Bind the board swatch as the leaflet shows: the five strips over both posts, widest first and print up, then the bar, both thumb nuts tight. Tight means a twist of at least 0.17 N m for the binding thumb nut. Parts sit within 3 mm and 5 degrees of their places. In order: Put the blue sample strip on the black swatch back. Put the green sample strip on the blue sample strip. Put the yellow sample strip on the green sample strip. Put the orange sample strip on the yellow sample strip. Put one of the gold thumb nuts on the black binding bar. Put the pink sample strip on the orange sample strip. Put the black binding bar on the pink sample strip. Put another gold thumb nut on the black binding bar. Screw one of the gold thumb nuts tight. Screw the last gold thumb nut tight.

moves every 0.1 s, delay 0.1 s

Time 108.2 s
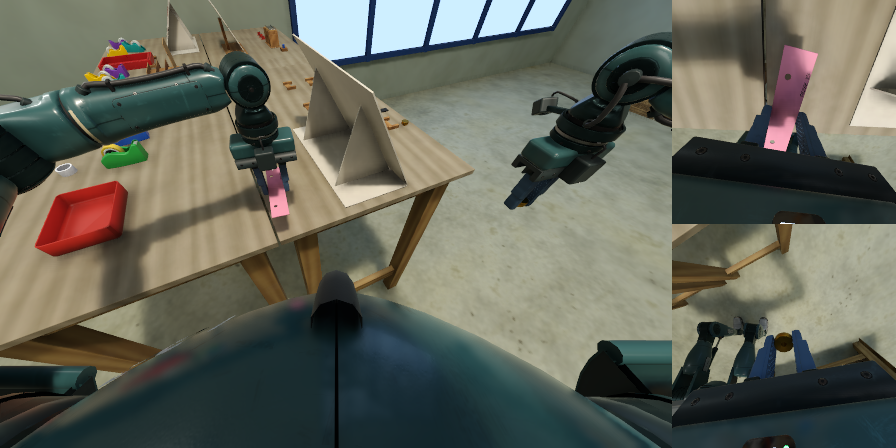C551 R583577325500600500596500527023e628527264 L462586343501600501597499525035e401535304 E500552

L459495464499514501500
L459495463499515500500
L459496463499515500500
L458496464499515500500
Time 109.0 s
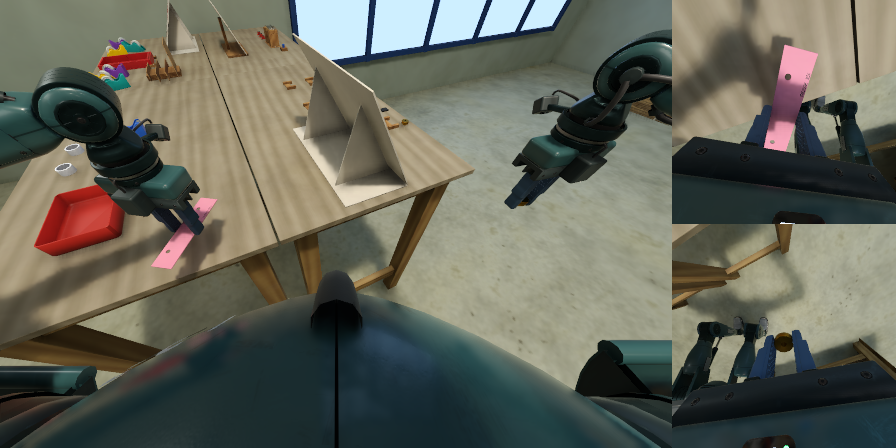C551 R583576325500600500596500527023e628527264 L427582312501600500599499484035e370535268 E500552

L460496465499512500500
L461496466499511500500
L466496470499508500500
L471497474499506501500
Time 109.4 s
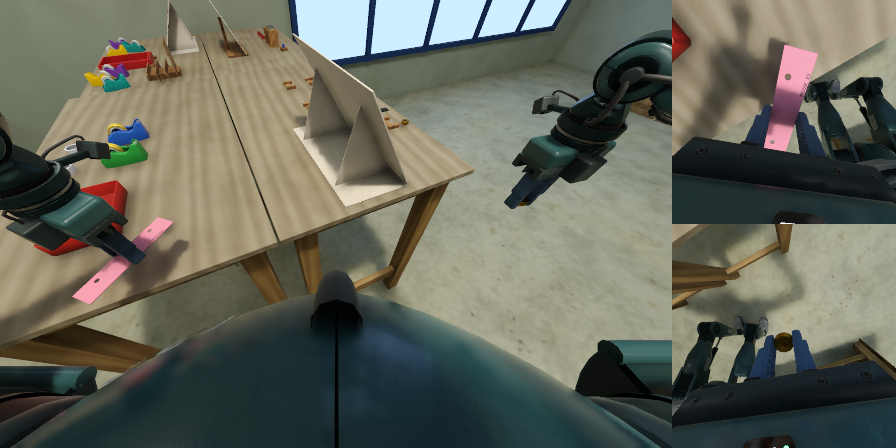C551 R583576325500600500596500527023e628527264 L410580297501600500594500467035e363535242 E500552

L476498479500505501500
L482498485500503500500
L490499491
hold
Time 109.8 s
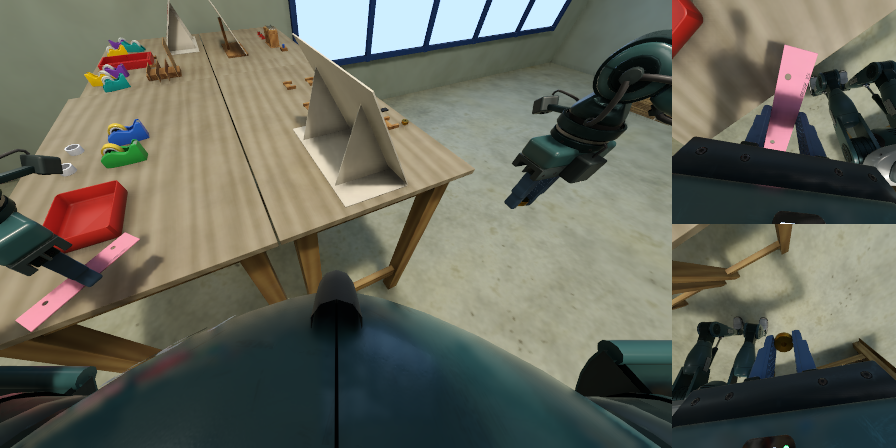C551 R583576325500600500596500527023e628527264 L401579289501600500592500461035e364535225 E500552

hold
hold
hold
B501498500
B501495500
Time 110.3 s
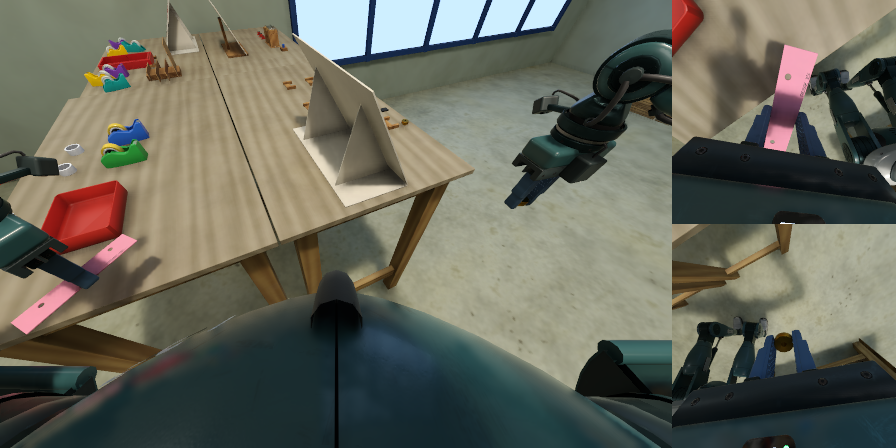C551 R583576325500600500596500527023e628527264 L401579288500600500592500462035e364535224 E500552

B502492501
L500499500 B503490501
B504487502
B505485502
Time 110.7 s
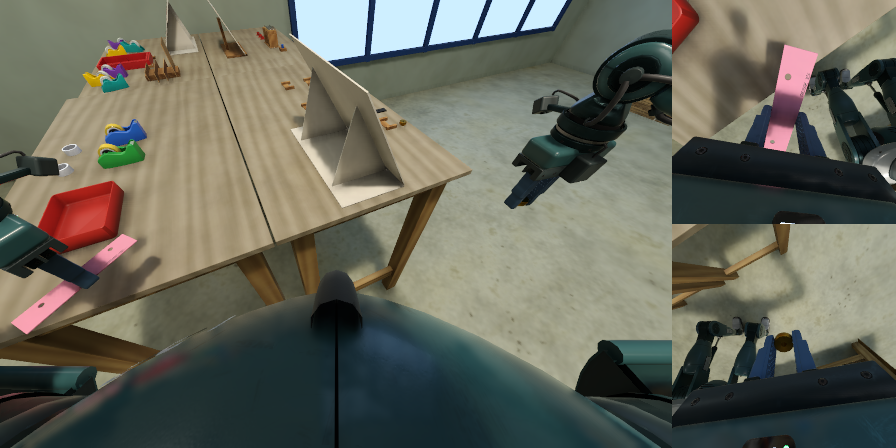C551 R583576325500600500596500527023e628527264 L401579288500600500592500462035e364535224 E500552

B505482502
B506480502
B506478502
B507477502
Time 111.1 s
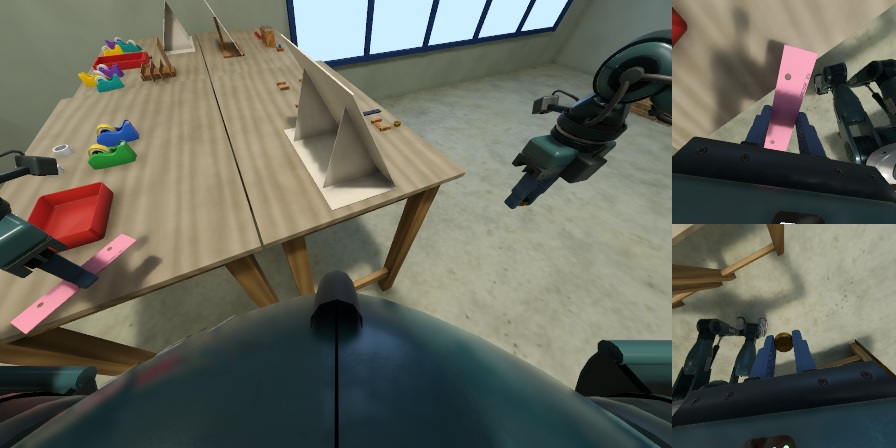C551 R583576325500600500596500527023e628527264 L400579288500600500592500462035e364535224 E500552

B507475503
B508472503
B509470503
B510469503
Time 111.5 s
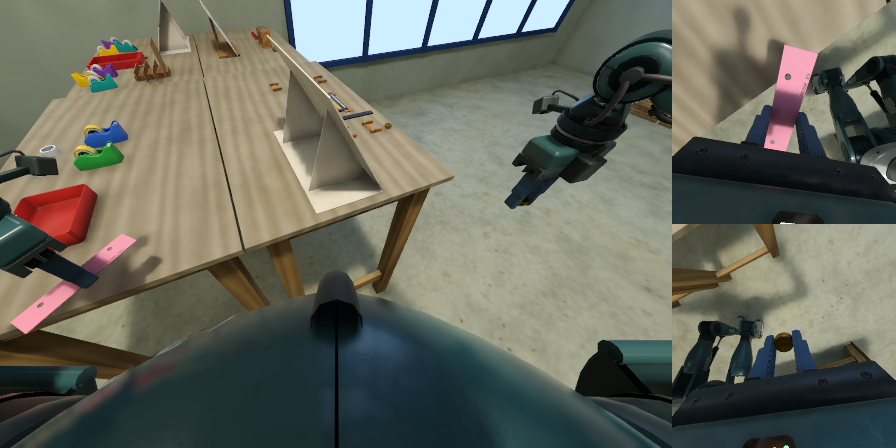C551 R583576325500600500596500527023e628527264 L401579288500600500592500462035e365535224 E500552

B510468504
B510466504
B510464504
B511462504
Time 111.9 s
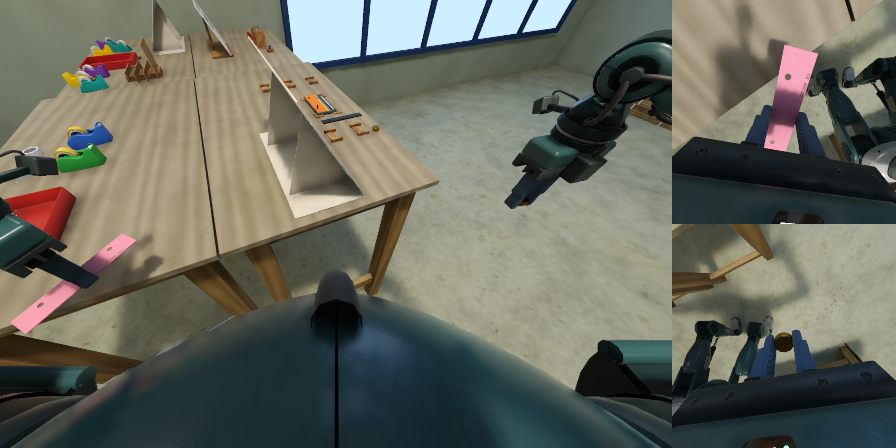C551 R583576325500600500596500527023e628527264 L400579288500600500592500462035e364535224 E500552

B511462504
B511462504
B512460504
B512461504
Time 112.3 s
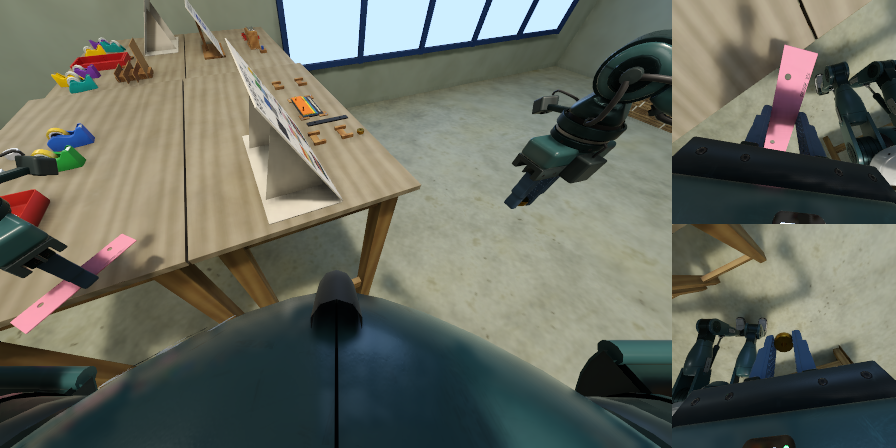C551 R583576325500600500596500527023e628527264 L401579288500600500592500462035e365535224 E500552

B512460504
B512460505
B512459505
B512459504
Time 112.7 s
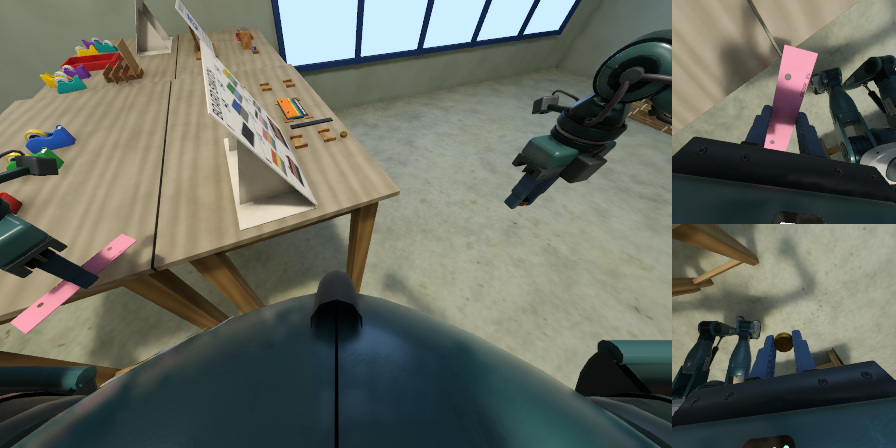C551 R583576325500600500596500527023e628527264 L400579288500600500592500462035e364535224 E500552

B512460504
B512461504
B512461504
B511462504
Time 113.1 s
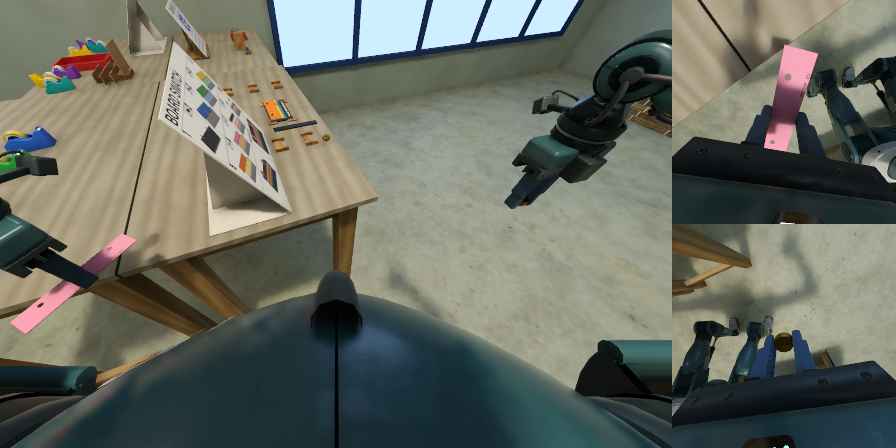C551 R583576325500600500596500527023e628527264 L400579288500600500592500462035e364535224 E500552

B511463504
B511464504
B510465504
B509467504
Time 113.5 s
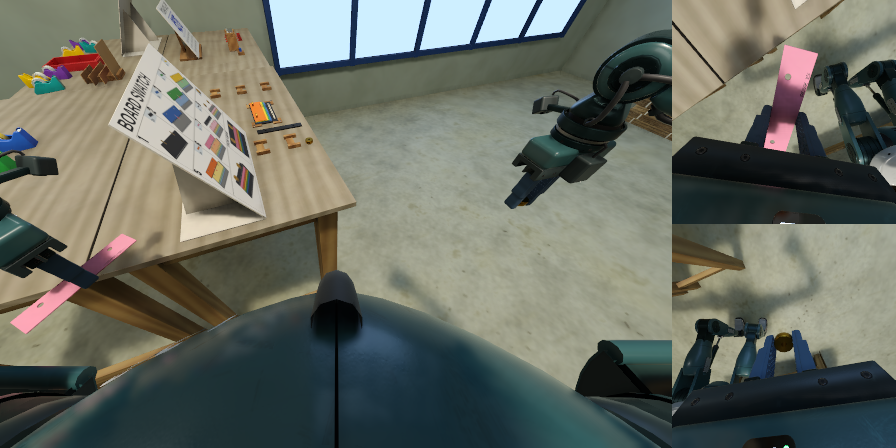C551 R583576325500600500596500527023e628527264 L401579288500600500592500462035e364535224 E500552

B509468503
B509470503
B509472503
B508474503
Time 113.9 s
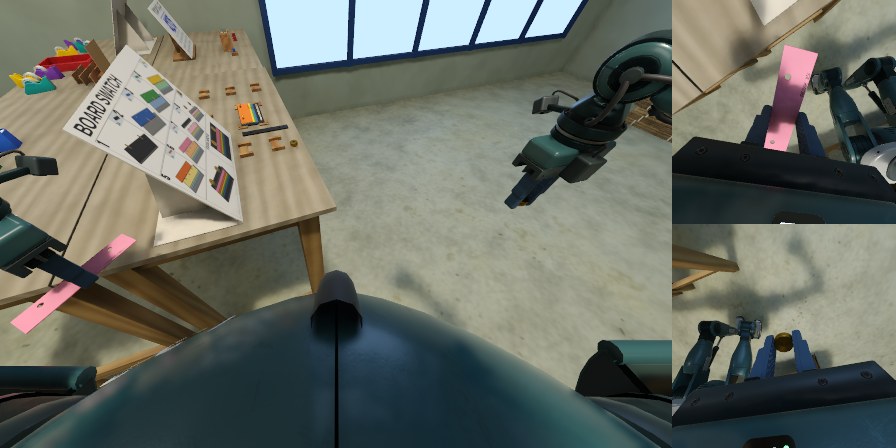C551 R583576325500600500596500527023e628527264 L400579288500600500592500462035e364535224 E500552

B507476503
B507477502
B506480502
B505482502
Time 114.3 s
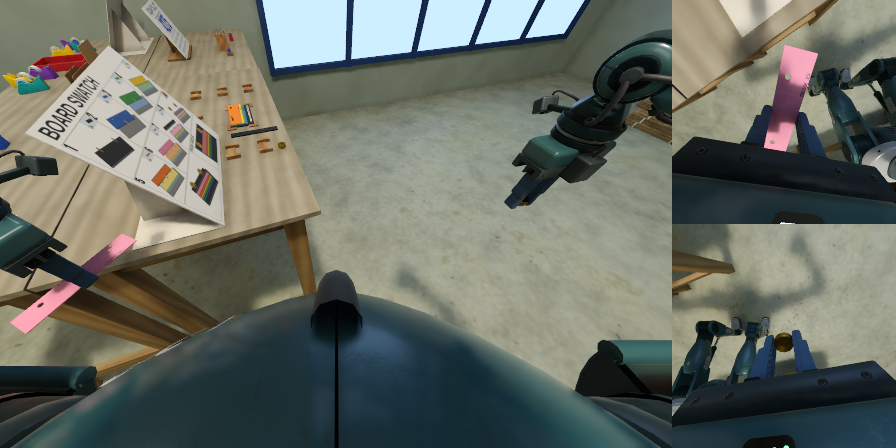C551 R583576325500600500596500527023e627527264 L400579288500600500592500462035e364535224 E500552

B504485502
B504487501
B503489501
B503492501
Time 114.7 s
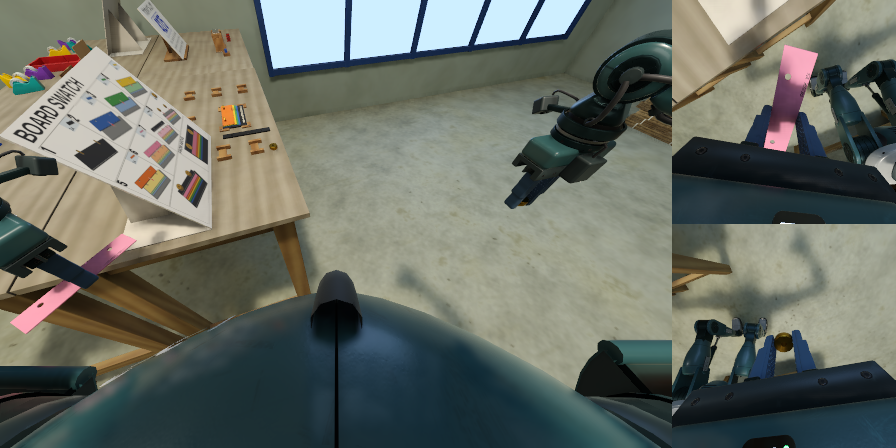C551 R583576325500600500596500527023e627527264 L400579288500600500592500462035e364535224 E500552

B502495501
B501497500
hold
B501498502
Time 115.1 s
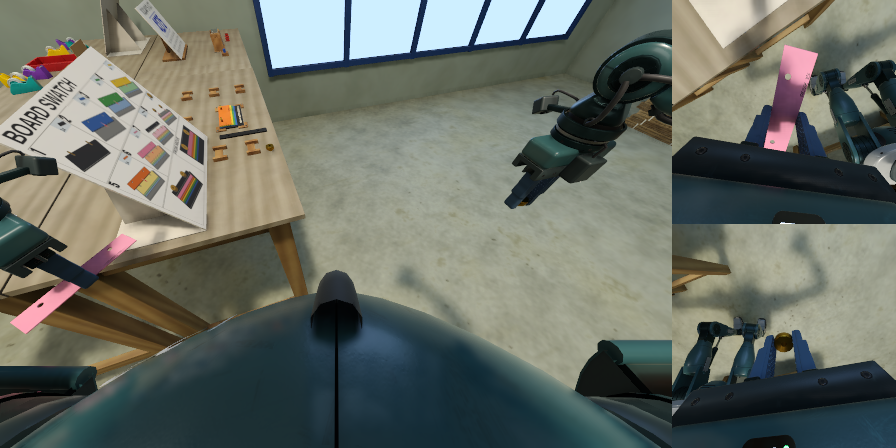C551 R583576325500600500596500527023e628527264 L400579288500600500592500462035e364535224 E500552

B502497504
B504495506
B506493507
B507491510
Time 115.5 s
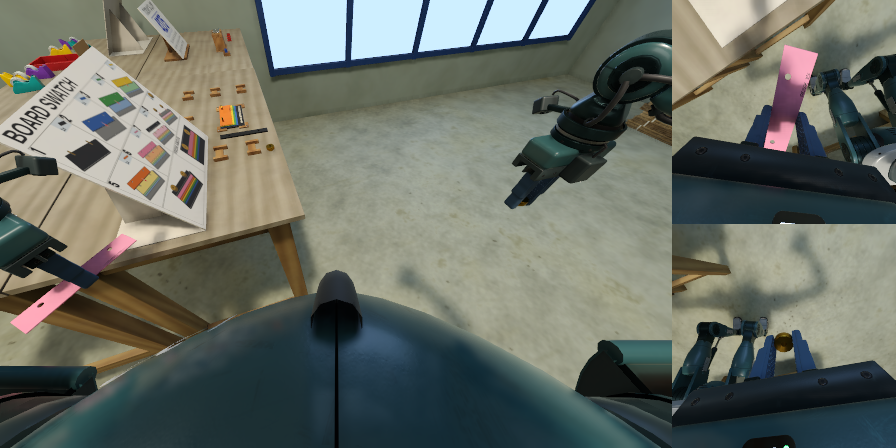C551 R583576325500600500596500527023e628527264 L400579288500600500592500462035e364535224 E500552

B508490512
B509488513
B511486515
B513485517
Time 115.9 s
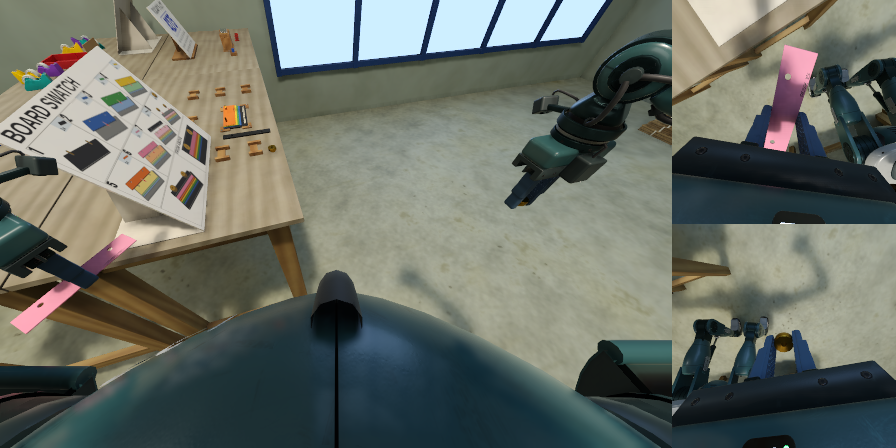C551 R583576325500600500596500527023e628527264 L401579288500600500592500462035e364535224 E500552

B514483519
B515482520
B516480522
B517479524
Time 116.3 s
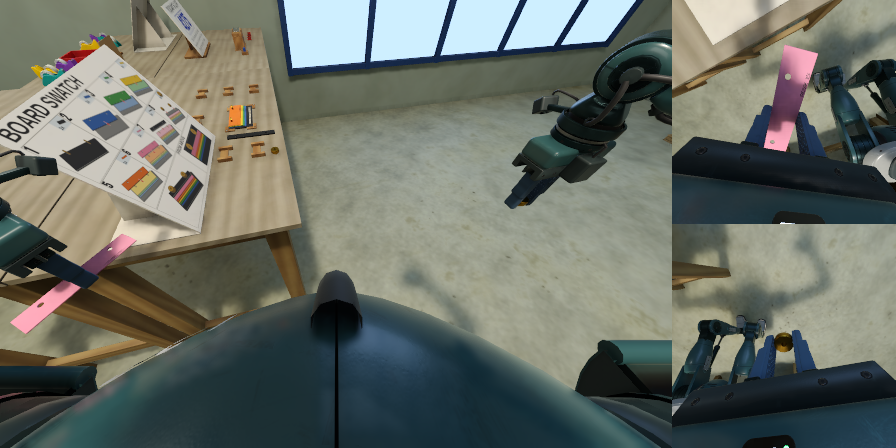C551 R583576325500600500596500527023e628527264 L401579288500600500592500462035e364535224 E500552

B518477526
B520476527
B521475529
B522474530
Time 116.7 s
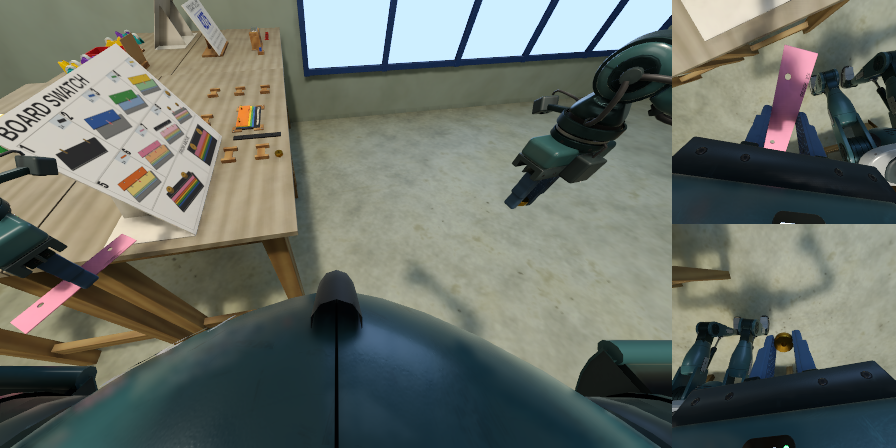C551 R583576325500600500596500527023e628527264 L400579288500600500592500462035e364535224 E500552

B523472532
B525470533
B526469535
B526469536
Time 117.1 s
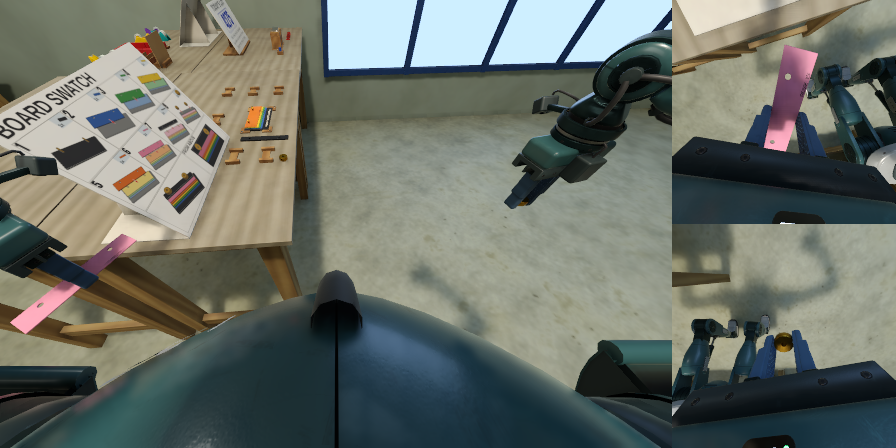C551 R583576325500600500596500527023e628527264 L400579288500600500592500462035e364535224 E500552

B527468537
B528467538
B529466539
B529465540
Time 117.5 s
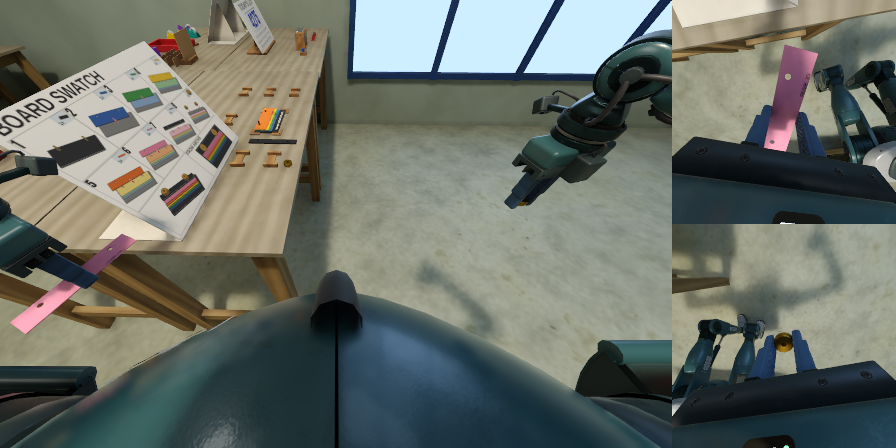C551 R583576325500600500596500527023e627527264 L400579288500600500592500462035e364535224 E500552

B530464541
B531463542
B532463542
B532462543
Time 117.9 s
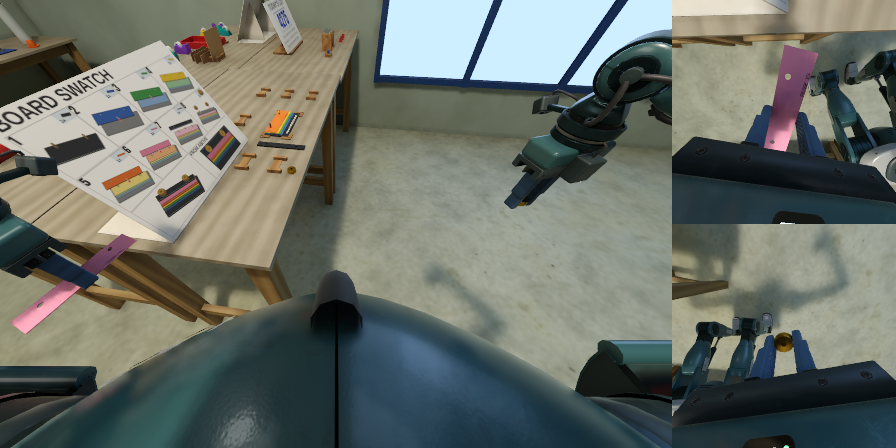C551 R583576325500600500596500527023e627527264 L400579288500600500592500462035e364535224 E500552

B533462544
B533461545
B533461545
B533461545
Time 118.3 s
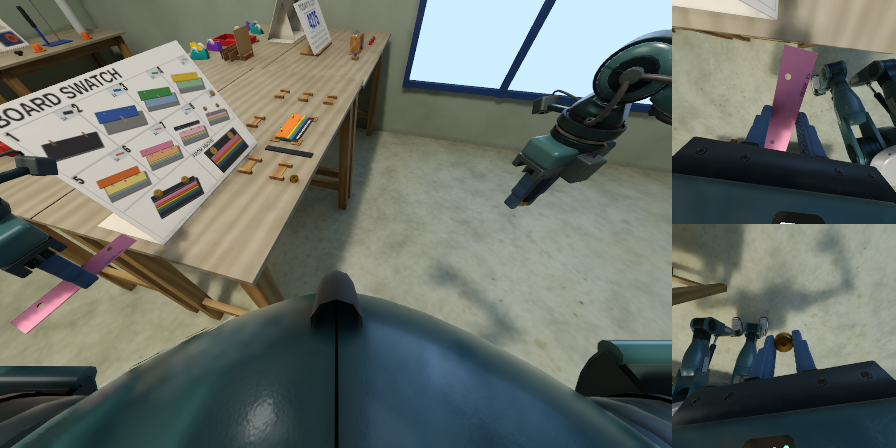C551 R583576325500600500596500527023e627527264 L400579288500600500592500462035e364535224 E500552

B534460546
B534460546
B534460545
B534460545
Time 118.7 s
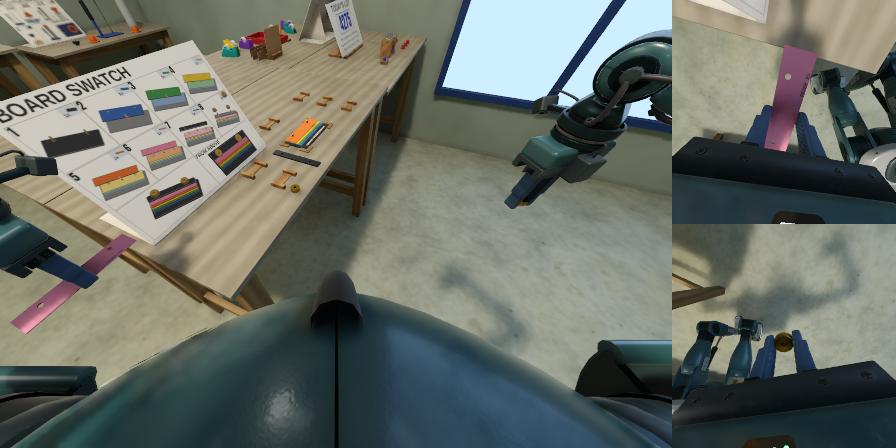C551 R583576325500600500596500527023e627527264 L400579288500600500592500462035e364535224 E500552

B534460546
B534460546
B533461545
B533461545
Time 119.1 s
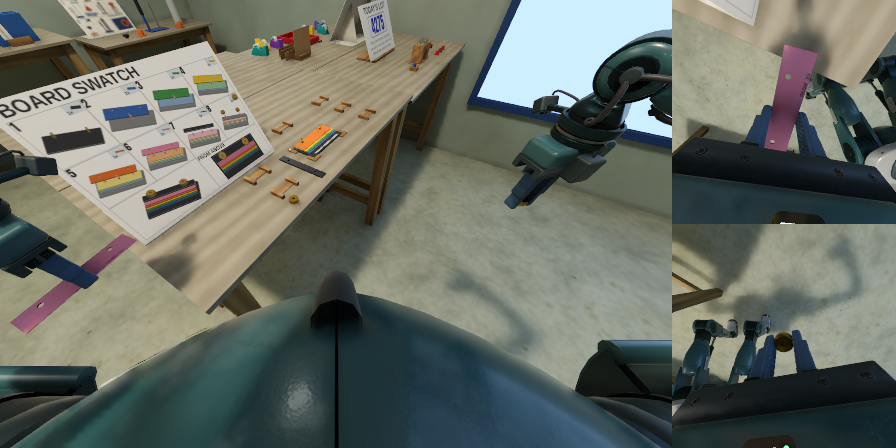C551 R583576325500600500596500527023e627527264 L400579288500600500592500462035e364535224 E500552

B534461545
B533462544
B532462543
B531463543
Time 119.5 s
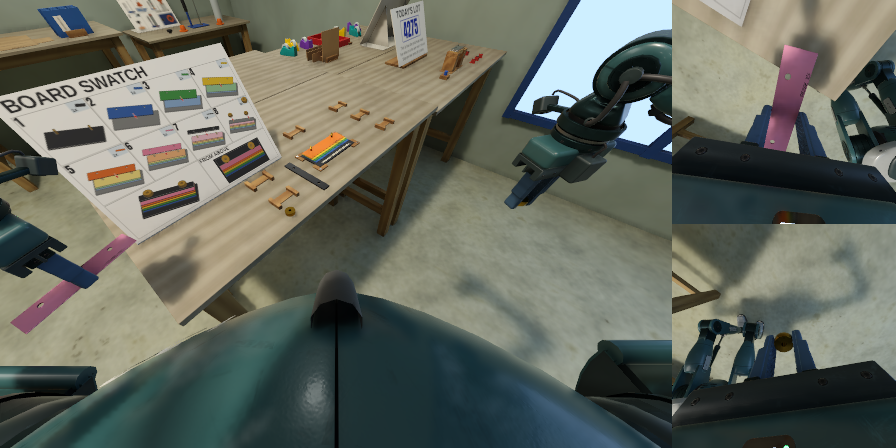C551 R583576325500600500596500527023e627527264 L400579288500600500592500462035e364535224 E500552

B531463543
B531464542
B531464541
B529465539
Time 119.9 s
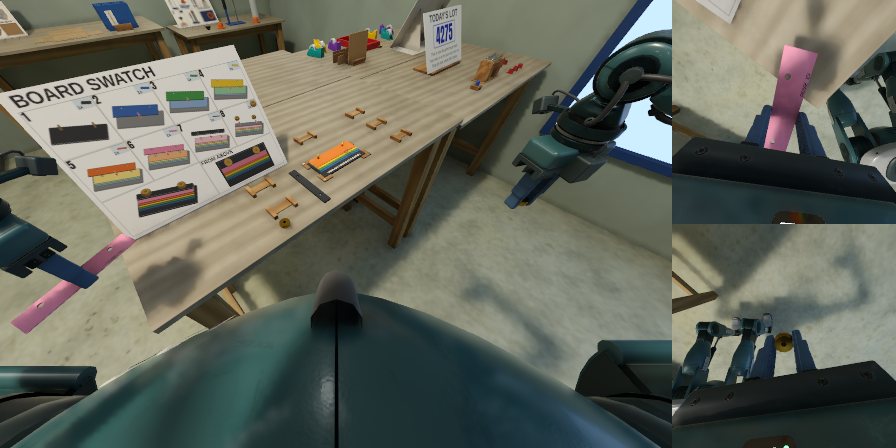C551 R583576325500600500596500527023e628527264 L400579288500600500592500462035e364535224 E500552

B528466538
B527467537
B527468536
B526469535
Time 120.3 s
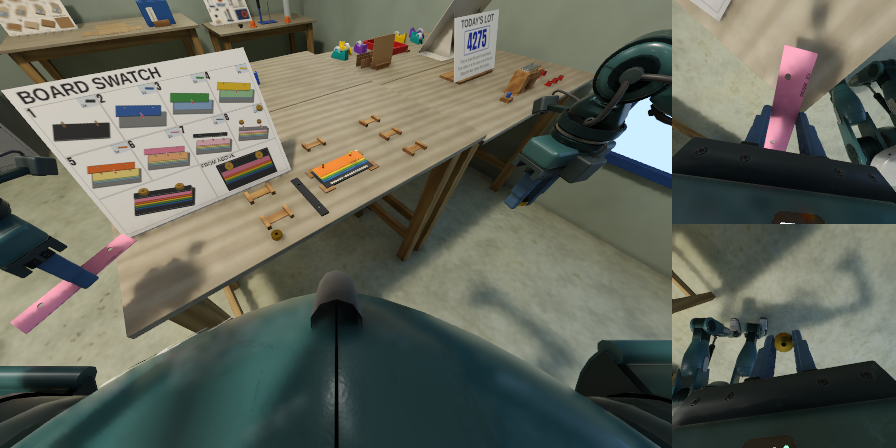C551 R583576325500600500596500527023e627527264 L400579288500600500592500462035e364535224 E500552

B525470535
B524472533
B523473531
B522473530
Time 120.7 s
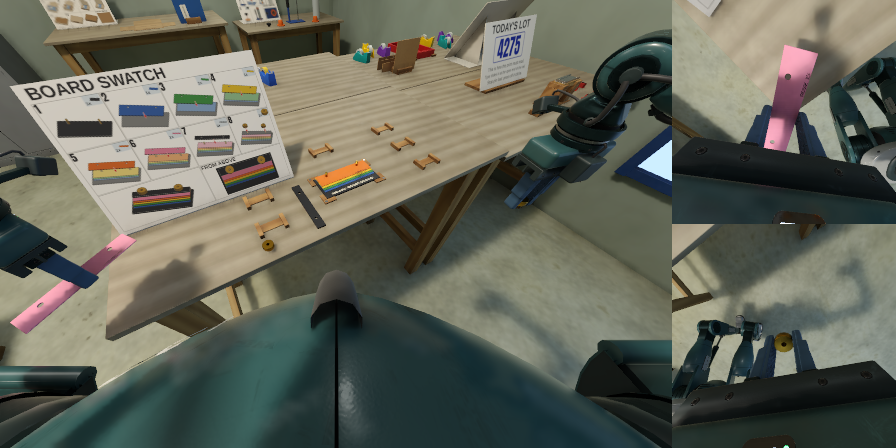C551 R583576325500600500596500527023e627527264 L400579288500600500592500462035e364535224 E500552

B520475528
B519476527
B518478525
B517480523
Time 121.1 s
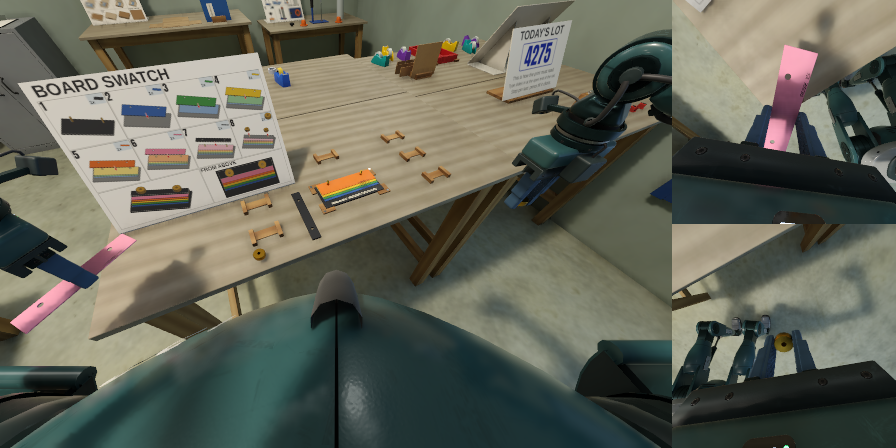C551 R583576325500600500596500527023e627527264 L400579288500600500592500462035e364535224 E500552

B516481521
B515482520
B513483519
B512485517
